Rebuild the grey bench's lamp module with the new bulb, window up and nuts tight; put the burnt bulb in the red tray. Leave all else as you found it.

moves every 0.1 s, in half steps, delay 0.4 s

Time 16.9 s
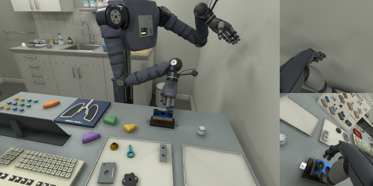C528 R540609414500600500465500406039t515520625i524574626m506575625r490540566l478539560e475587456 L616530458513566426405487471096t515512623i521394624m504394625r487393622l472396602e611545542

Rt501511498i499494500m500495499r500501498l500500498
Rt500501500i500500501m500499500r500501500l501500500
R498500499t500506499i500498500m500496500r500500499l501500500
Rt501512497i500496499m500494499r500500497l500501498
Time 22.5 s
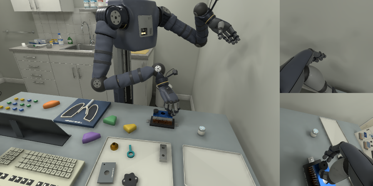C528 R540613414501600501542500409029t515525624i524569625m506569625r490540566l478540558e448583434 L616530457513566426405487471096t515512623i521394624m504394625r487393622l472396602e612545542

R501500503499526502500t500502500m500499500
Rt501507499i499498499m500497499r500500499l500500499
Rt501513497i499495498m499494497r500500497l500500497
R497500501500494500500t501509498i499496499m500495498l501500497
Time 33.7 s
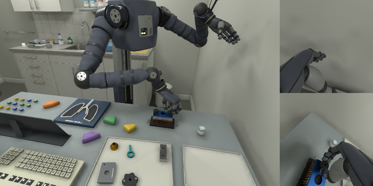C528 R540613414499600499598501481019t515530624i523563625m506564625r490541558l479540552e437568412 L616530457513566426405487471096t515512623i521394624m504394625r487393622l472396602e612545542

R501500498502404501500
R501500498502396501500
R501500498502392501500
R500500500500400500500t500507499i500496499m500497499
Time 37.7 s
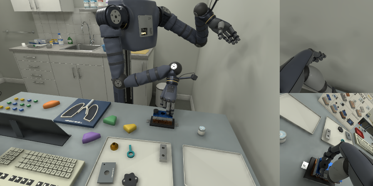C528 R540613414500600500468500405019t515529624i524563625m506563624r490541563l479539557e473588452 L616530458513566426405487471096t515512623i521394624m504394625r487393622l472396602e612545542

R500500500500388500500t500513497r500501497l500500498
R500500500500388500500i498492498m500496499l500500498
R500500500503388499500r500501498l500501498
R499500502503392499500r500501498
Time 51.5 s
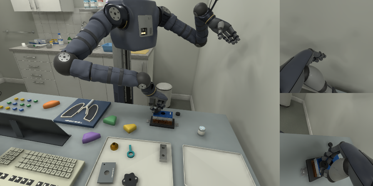C528 R521613418499600499576501565018t516531624i523563625m506564625r490543555l478542551e428546398 L616530458513566426405487471096t515512623i521394624m504394625r487393622l472396602e612545542

R499500502499462502500t500498500i500502500m500502500
R500500500500486500500t500497500i500504500m500503500
Rt500497500i500504500m500504500
Rm500502500
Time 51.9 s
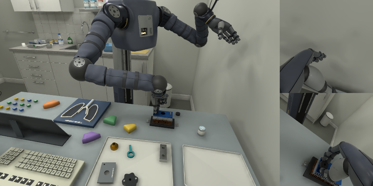C528 R522613418501600500523500597019t515530624i523564625m506564625r490543555l478542551e443550394 L616530457513566426405487471096t515512623i521394624m504394625r487393622l472396602e612545542

R501500503500504500500t500498500r500498504l500499503
R501500503500538500500
R498498499500580500500m500501500r500498507l501498506
R496498499500602500500m500501501r500500504l500499503
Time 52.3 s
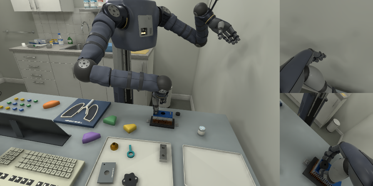C528 R522613418500600500506500600027t516526624i524568625m506568625r490543555l478542551e447551394 L616530457513566426405487471096t515512623i521394624m504394625r487393622l472396602e612545542

R497498501500606500500t499499500r500500504l500500503
R499498502501602498500r500500502l500500502
R501498503501598498500r500500502e435506540
R503498503501596498500r500500502e441546570
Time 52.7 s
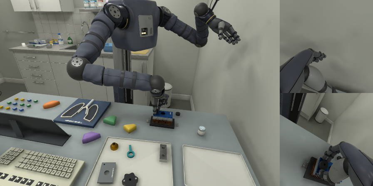C528 R522614418500600500534500594029t516525624i523569625m506568625r490541560l478540554e440550395 L616530457513566426405487471096t515512623i521394624m504394625r487393622l472396602e612545542

R501500503498596499500l501500501e454566588
R500500500498598499500r500499501
R500498500498602499500r500499501e490592617
R501498498498606499500l500499501
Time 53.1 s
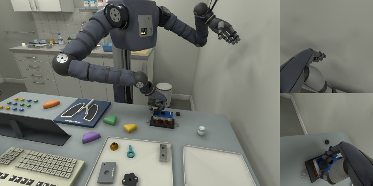C528 R522613418499600501593501537030t515524624i523569625m506569626r490541564l478540558e425547400 L616530457513566426405487471096t515512623i521394624m504394625r487393622l472396602e612545542

R501498498497608501500
R500500500497608501500
R500500500497606501500
R500500500499606502500e601554610
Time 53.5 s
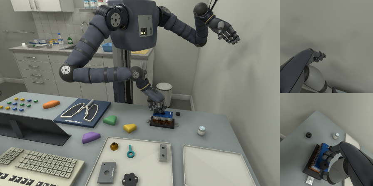C528 R522613418500600501594500465030t515524624i523569625m506569626r490540566l479540559e418563421 L616530457513567426405487471096t515512623i521394624m504394625r487393622l472396602e612545542

R499500502499606502500e604538560
R500500500499606502500t500504500i500495500m500495500e609528541
R503502499499606502500
R504500501499582502500t500504500i500495500m500494500
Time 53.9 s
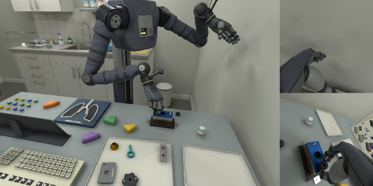C528 R522613418501600501541500409030t515524624i523569625m506569626r490540566l479539560e431582452 L616530458513566426405487471096t515512623i521394624m504394625r487393622l472396602e612545542

R501498503499542502500t501499500i500495500m500494500
R499500502t501503499i500499499m500498499
Rt501508498i499496499m500497498r500500498l500501498
Rt501514497i499494498m500495497r500500497l501500497
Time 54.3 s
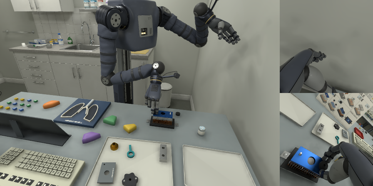C528 R521614417501600500474501404025t514526624i524565625m506566626r490540566l479539560e453588465 L616530457513567426405487471096t515512623i521394624m504394625r487393622l472396602e612545542

R500500500500474500500l501501497e469498480
R500500500500430500500t501513497i499493498m500494498r500500497l501501497
R498500499500400500500i499492498r500500497e386484432
R498500499500390500500l500500498
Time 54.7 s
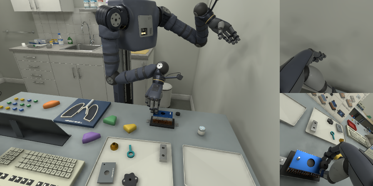C528 R522614418500600500456500410020t515528624i524564625m506563625r490540565l478539559e460589468 L616530457513566426405487471096t515512623i521394624m504394625r487393622l472396602e612545542

R498500499500390500500r500500497l500500498e384452397
R500500500501390498500
R500500500503388499500t499513497r500501497l500501498
R500500500503388499500
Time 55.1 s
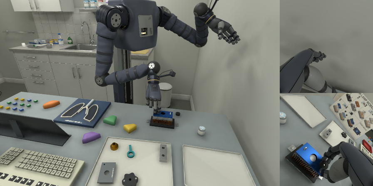C528 R522614418500600500499500400019t516529624i524563625m506562625r490540562l479540555e445587459 L616530458513566426405487472096t515512623i521394624m504394625r487393622l472396602e612545542

R499500502503390499500
R499500502503392499500r500501498l500501498
R500500500503398499500
R500500500501408498500
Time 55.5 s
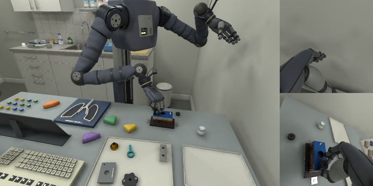C528 R522614418499600500573500432018t516529624i524563625m506562625r490540559l479540553e423574435 L616530457513566426405487471096t515512623i521394624m504394625r487393622l472396602e611545542

R498500499501414498500t501512496r499502499
R499500497502412501500
R501500498502410501500
R500500500502404501500
